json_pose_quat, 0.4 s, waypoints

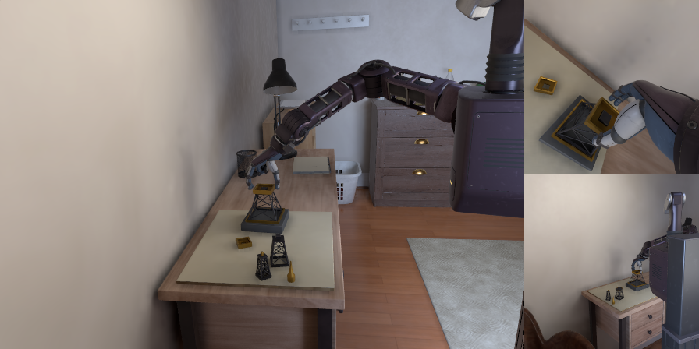R 618 -115 130, 0 0 -100, 98 18 0, 65, tips 13 0 105, 20 78 105, 5 77 106, -9 35 49, -18 34 45. Base. Camera 176 865 529, 39 -86 -32, -92 -40 -5
{"arm": {"position": [0.618, -0.115, 0.130], "rotation": [0.000, -0.640, -0.768, 0.001], "gripper": 0.065, "thumb": [0.013, 0.000, 0.105], "index": [0.020, 0.078, 0.105], "middle": [0.005, 0.077, 0.106], "ring": [-0.009, 0.035, 0.049], "little": [-0.018, 0.034, 0.045]}, "base": [0.000, 0.000, 0.000]}

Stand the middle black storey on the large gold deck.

{"arm": {"position": [0.590, -0.069, 0.155], "rotation": [0.001, -0.618, -0.787, 0.001], "gripper": 0.064, "thumb": [0.013, 0.001, 0.104], "middle": [0.005, 0.078, 0.105], "ring": [-0.009, 0.034, 0.054], "little": [-0.018, 0.034, 0.047]}}
